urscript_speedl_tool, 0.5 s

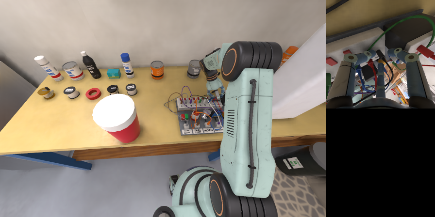R 372 563 484, 47 82 -32, 67 -57 -47, 35, tips 0 -22 147, 23 14 147, -23 14 147. Base. Head -5 55. Camera 639, 0 82 58, 100 0 0

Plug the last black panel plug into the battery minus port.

speedl(in_tool([-0.001, 0.012, -0.080, 0.00, 0.00, 0.00]), a=5)
rq_move(204)
set_thumb([0.000, 0.000, 0.000])
set_index([0.000, 0.000, 0.000])
set_middle([0.004, -0.003, 0.000])
set_base([0.000, 0.000, 0.000])
set_head([0.00, 0.00])
